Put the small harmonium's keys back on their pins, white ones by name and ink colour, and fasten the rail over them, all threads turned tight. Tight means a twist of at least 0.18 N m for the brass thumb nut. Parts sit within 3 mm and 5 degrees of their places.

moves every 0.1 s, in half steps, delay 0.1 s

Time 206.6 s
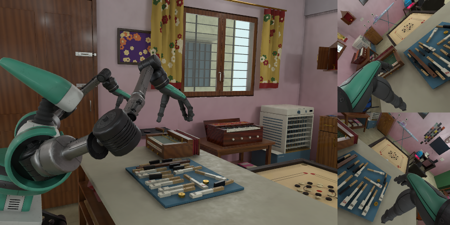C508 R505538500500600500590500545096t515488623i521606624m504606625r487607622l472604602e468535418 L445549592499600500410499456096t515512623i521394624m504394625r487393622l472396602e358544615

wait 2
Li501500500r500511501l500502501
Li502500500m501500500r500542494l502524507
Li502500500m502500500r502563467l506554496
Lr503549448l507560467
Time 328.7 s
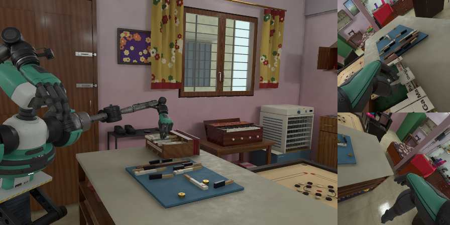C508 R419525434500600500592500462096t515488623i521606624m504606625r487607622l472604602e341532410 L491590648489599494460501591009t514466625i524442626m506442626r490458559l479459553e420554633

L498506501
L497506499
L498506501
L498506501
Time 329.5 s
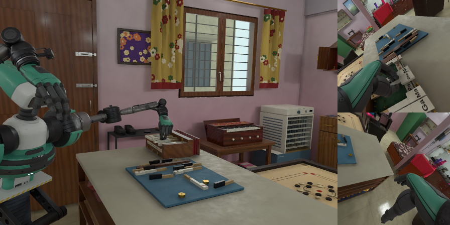C508 R419525434500600500592500462096t515488623i521606624m504606625r487607622l472604602e341532410 L491592648489599494460501591009t514466625i524442626m506442626r490458559l479459553e419555634

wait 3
L500500500502500499500t501496499i500501500m500502500
L499502498504500498500t500499500i500501500m500501500
Lt500501500i500499500m500499500
L498500501t500502500i500498500m500498500
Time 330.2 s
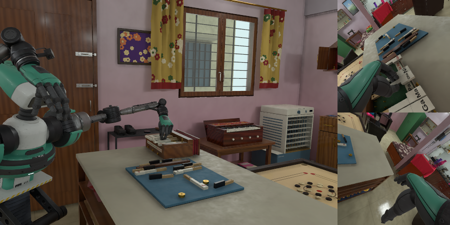C508 R419525434500600500592500462096t515488623i521606624m504606625r487607622l472604602e341532410 L491592648490599496460500592009t515466625i524441626m506442626r490458559l479459553e418555634

Lt500502500i500497500m500497500
L500494500t500502500i500497500m500496500
L502478495t500503500i500497500m500494500r500500502l500500502
L504462485502496499500t500502500r500501505
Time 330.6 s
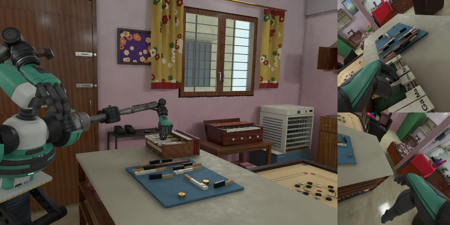C508 R419525434500600500592500462096t515488623i521606624m504606625r487607622l472604602e341532410 L490592648490599496460500591015t514469625i524439626m506439626r490458559l479459553e418555635

L511458457502484499500t501500500m500498500
L520460429501472497500t501499499r500501504l500500502
L529472402501462497500m500501500
L537484385501456497500r500500502l500500502
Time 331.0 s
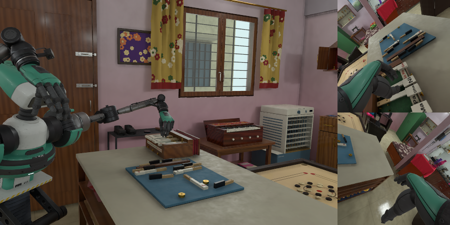C508 R419525434500600500592500462096t515488623i521606624m504606625r487607622l472604602e341532410 L494583637492600496447499585018t515470625i524437626m506436626r490460564l478459556e411557640

L540496377501454497500
L539504376500454496500l501502503
L537510377500452496500
L537512377501452497500
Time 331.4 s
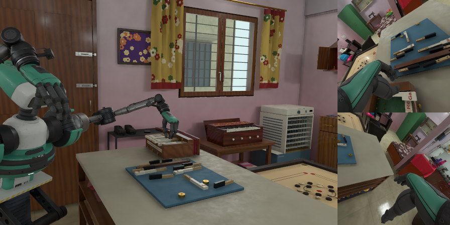C508 R419525433500600500592500462096t515488623i521606624m504606625r487607622l472604602e341532410 L501583615494600495425499566018t515470624i524437626m506436625r490459566l478460558e409559641

Re500502500 L539516376501454497500e530478479
L539520376501454497500e541468470
L540518377501452497500e550462456
L537524377502452499500
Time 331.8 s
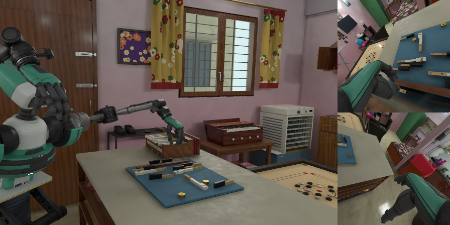C508 R419525434500600500592500462096t515488623i521606624m504606625r487607622l472604602e341532410 L509586589498600495407500538018t515470624i524437626m506436625r490459566l479461560e414555637

L540524377504454498500
L540526377504454498500
L538526378502454499500
L536526379502454499500e567472375
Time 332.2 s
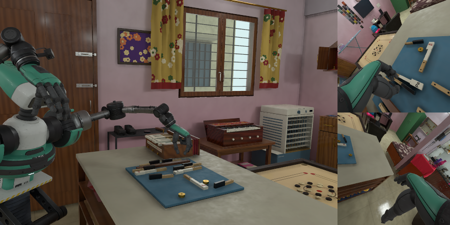C508 R419525434500600500592500462096t515488623i521606624m504606625r487607622l472604602e341533410 L517591564499600497400499505018t515470624i524437626m506436625r490459566l479461560e429547622

L536528379502454499500e561478361
L536528384502454499500e549494346
L531528397502460499500e535510353
L526526415502468499500e518520370
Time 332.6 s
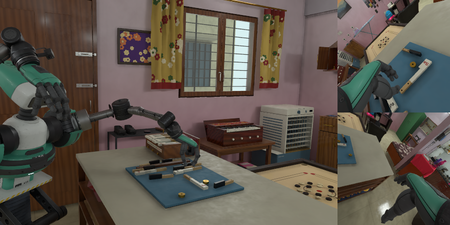C508 R419525434500600500592500462096t515488623i521606624m504606625r487607622l472604602e341532410 L525597539500600499404499472018t515470624i524437626m506436625r490459566l479461560e441543593

L518518440502476499500
L510512460502484499500
L504506480500492500500
hold
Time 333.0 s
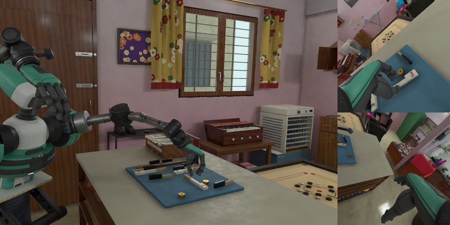C508 R419525433500600500592500462096t515488623i521606624m504606625r487607622l472604602e341532410 L529601525500600500411500455018t515470624i524437626m506436625r490459566l479461560e443547571

hold
hold
hold
hold
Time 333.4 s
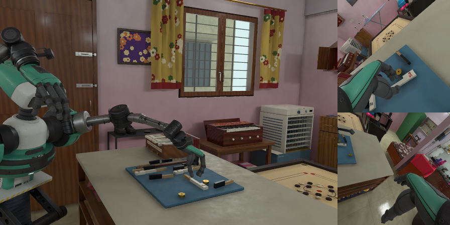C508 R419525434500600500592500462096t515488623i521606624m504606625r487607622l472604602e341532410 L530602524500600500411500454018t515470624i524437626m506436625r490459566l479461560e443548569

hold
hold
hold
L501498502
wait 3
L504514500
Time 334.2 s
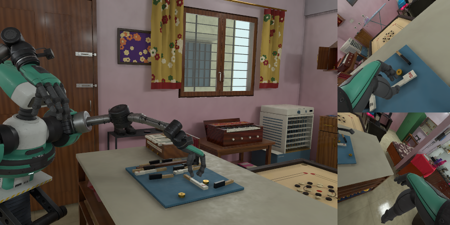C508 R419525433500600500592500462096t515488623i521606624m504606625r487607622l472604602e341532410 L530602524500600500411500454018t515470624i524437626m506436625r490459566l479461560e443548569

L508530498
L505536497
L502530499t500498500i500504500m500503500
L500518500t500496500i500506500m500505500
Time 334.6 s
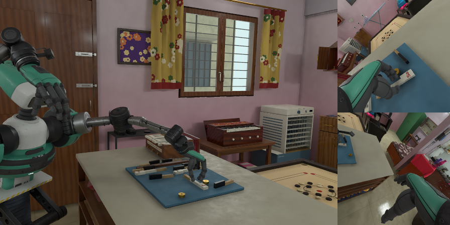C508 R419525433500600500592500462096t515488623i521606624m504606625r487607622l472604602e341532410 L531608524499600500411499454017t515469624i524438626m506437626r490459566l479461560e444551568

Lt500496500i500507499m500506499
L500498500499500498500t500496500i500507499m500506499
Lt500501500i500501500m500503500
Lt500495498i499502499m500501499l500500499
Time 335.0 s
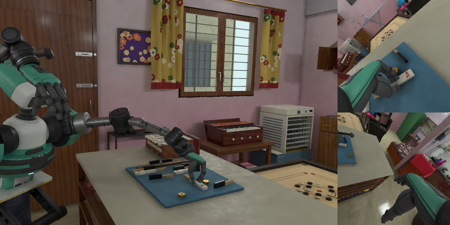C508 R419525434500600500592500462096t515488623i521606624m504606625r487607622l472604602e341532410 L531609524500600500411500454010t515468625i525443626m507443625r490459566l479461560e444551568

L498498501t501492498i499502499r500500497l500500498
L497482504500502500500i499503499m500501499l500500497
L495462513500504500500m500503499r500500497
L490448536500514500500t500496499i499503499r500500497l501500497
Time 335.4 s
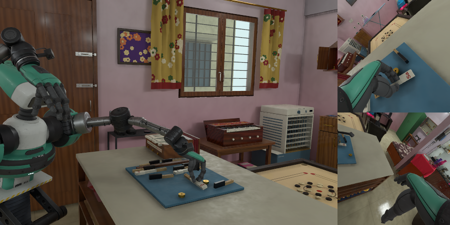C508 R419525433500600500592500462096t515488623i521606624m504606625r487607622l472604602e341532410 L531605525500600500410500455002t516462623i523445625m507444624r490460563l479461557e444549571

L480444560500524500500i500502500l501499498e493458598
L472444586500534500500t499502501i501500501m500500501r500500504l500500504e482458630
L466448602498540501500t499500501i501503500m500503501e468476648
L464454612498544501500t499499501i500503500e454494647
